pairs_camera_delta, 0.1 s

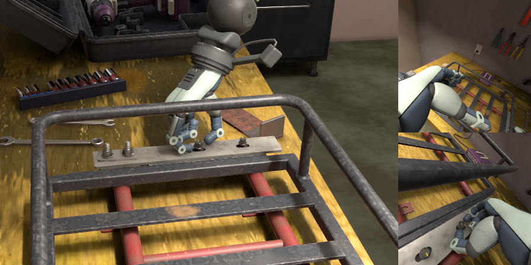R 0 24 949, 16 92 36, -83 32 -45, 11, tips 14 23 90, 15 56 92, 5 37 62, -8 34 55. L 239 -186 567, -73 21 66, 45 -58 68, 81, tips 13 10 103, 18 -89 104, 3 -89 105, -11 -90 102. Camera 1470, 2 -86 -50

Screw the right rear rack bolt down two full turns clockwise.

R: position x=+0 y=+2 z=+2 grip=+1 thumb thumb_x=+0 thumb_y=+0 thumb_z=+0 index index_x=+0 index_y=+0 index_z=+0 middle middle_x=+0 middle_y=+0 middle_z=+0 ring ring_x=+0 ring_y=+0 ring_z=+0 | L: position x=+0 y=+0 z=+0
